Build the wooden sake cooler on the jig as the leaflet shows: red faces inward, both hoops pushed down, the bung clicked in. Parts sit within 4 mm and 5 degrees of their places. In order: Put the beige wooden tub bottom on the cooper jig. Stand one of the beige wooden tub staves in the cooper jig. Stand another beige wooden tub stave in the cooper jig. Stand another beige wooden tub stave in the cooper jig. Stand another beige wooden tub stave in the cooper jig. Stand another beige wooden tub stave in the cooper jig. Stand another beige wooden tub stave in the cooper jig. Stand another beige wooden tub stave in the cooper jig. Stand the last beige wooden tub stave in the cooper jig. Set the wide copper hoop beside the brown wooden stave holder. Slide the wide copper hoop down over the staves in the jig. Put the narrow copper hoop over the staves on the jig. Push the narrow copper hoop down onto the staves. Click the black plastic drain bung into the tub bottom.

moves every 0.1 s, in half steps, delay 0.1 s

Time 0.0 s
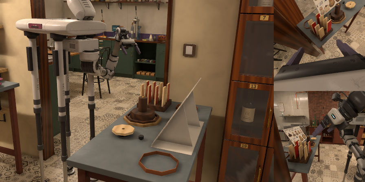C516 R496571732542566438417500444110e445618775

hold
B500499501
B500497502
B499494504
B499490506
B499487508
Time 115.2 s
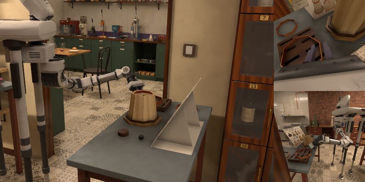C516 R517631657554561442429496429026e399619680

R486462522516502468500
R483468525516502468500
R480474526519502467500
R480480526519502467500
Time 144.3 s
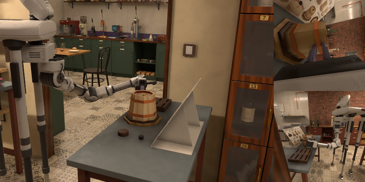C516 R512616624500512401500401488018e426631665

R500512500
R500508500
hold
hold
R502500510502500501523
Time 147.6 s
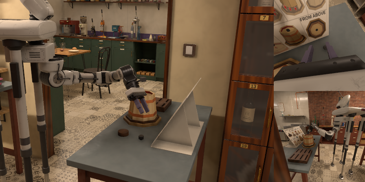C516 R512623547544578456445486418042e456600653

R489582461520496497500
R493570478515498497500
R497550492510500498500
R498526499505500498500
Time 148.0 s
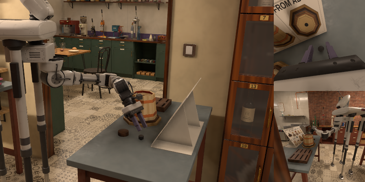C516 R510639540547582468446498416042e461602646

hold
R500500500
hold
hold
hold
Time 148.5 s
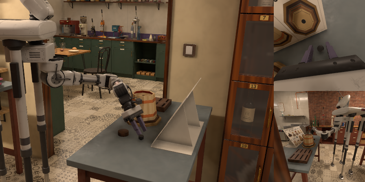C516 R510641540548582469446500416042e461602646

R500510500
R500520500501500503500
R500522500
R500518500500500500500
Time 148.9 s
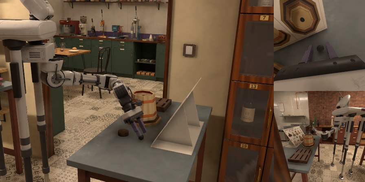C516 R510644540547583469446499416042e461603646

R499516502
R500514500
R500510500
hold
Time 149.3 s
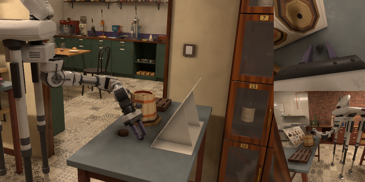C516 R510647540547583469446500416042e461605646

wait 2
R500500500500500500460
R500500500500500500460
R500500500500500500460
hold
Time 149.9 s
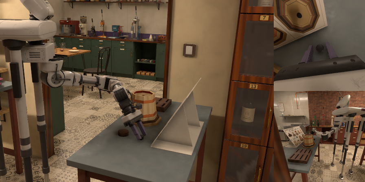C516 R510647540547583469446500416038e461605646

R500500500500500500469
hold
R500486500
R500462500500498500500
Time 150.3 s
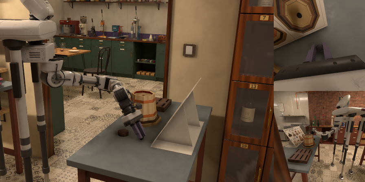C516 R510647540547583469446500416024e461605646

R501440512
R503422529500498500500
R508414547500496500500
R508412558500494500500
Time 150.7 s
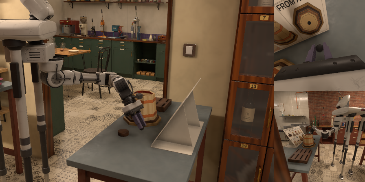C516 R511633544548583470447500415024e461599648

R508412563500494500500
R507410564500492500500
R506412566500492500500
R505416570500492500500
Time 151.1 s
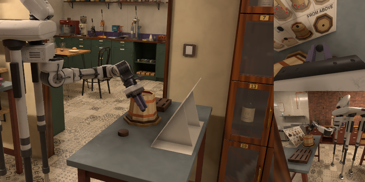C516 R512613558549583472452500412024e455589656

R505428579500490500500
R504446588500490500500
R503466598502492501500
R502484605502494501500
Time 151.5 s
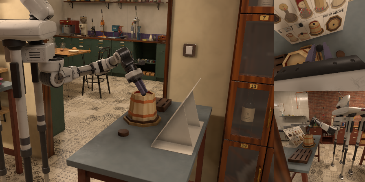C516 R513599579551583476458500409024e444583667

R503502607500494500500
R504518606500494500500
R505524590e446540531
R503524564500496500500
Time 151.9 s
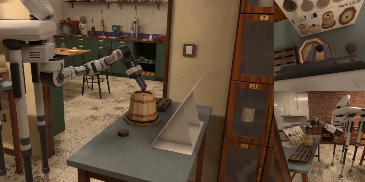C516 R514601601552583478461499408024e430590676

R501520537
R501510516
hold
hold
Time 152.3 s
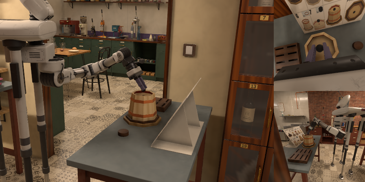C516 R514604606552583478462499407024e426593678

hold
R501506498502500501500
R499512497
R498516499
R500518500
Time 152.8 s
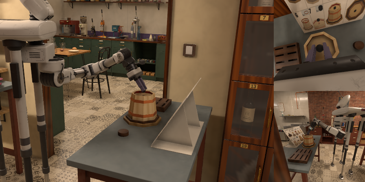C516 R514606605552583479462500407024e426593678

R502518501
R500516500
R499512502
R499510502
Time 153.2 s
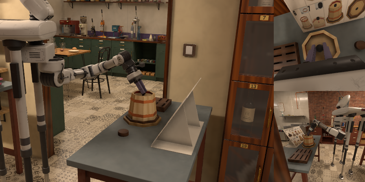C516 R514609605552583479463500407024e426595678

R500512500
R500514500
R500516500
R500518500
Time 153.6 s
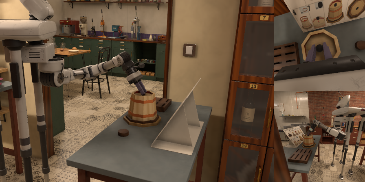C516 R514610605553582479463500407024e425596678

R500520500
R500522500
hold
hold
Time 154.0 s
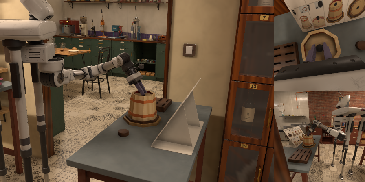C516 R514611605553582478463500407024e425597678

R500512500
R500506500
R500502500
R500498500
hold
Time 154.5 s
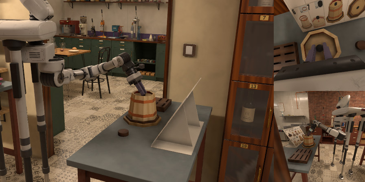C516 R514611605552583479463500407024e425596678

hold
R500498500500500500521
hold
hold
hold
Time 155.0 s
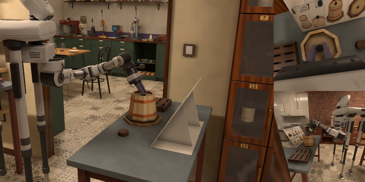C516 R514611605552583479463499407024e425596678

hold
hold
hold
hold
R500490500
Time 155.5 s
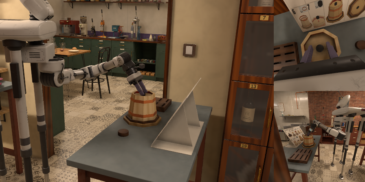C516 R514611605552583479463500407045e425596678

R500474500
R496460503
R492452512
R486448527
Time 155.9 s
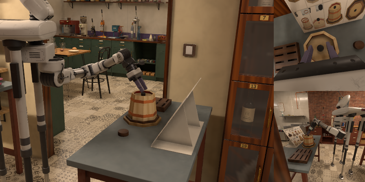C516 R513604606552583479462500407045e426593678

R476450546
R464458565
R456470581
R451480587
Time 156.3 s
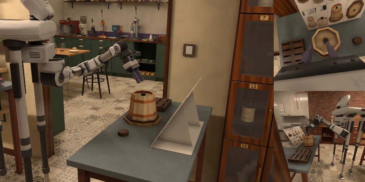C516 R506594620552583479463500407045e415590682

R449488591
R451494592e427528514
R452494590e435528509
R459494576
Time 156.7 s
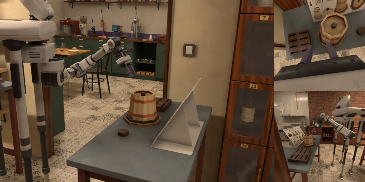C516 R496592637552583478462499407045e403594685

R469492556
R481496533
R493498514
hold
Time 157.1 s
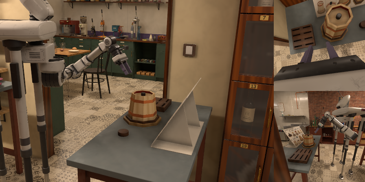C516 R490590647552583478462499407045e393597686

hold
hold
hold
hold
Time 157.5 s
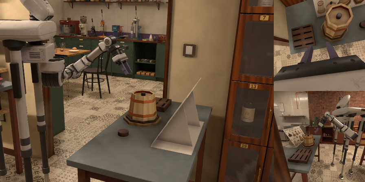C516 R491590647552583478462499407045e393596686

hold
hold
hold
hold
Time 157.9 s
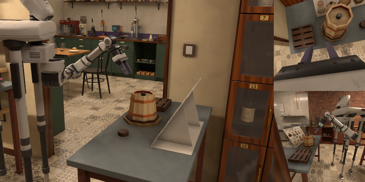C516 R491590647552583478462499407045e393596686

done
